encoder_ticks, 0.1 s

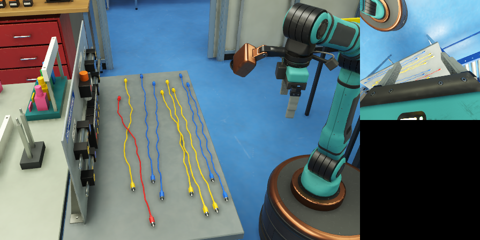R joints -51 2 65 0 113 50, 413 435 1261, 0 0 -100, -1 100 0, 103. Camera 617 1256 1803, 9 -79 -61, -99 -11 0
1466,2075,2785,2045,3330,2621,103

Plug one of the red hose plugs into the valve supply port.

1472,2093,2774,2023,3299,2544,100
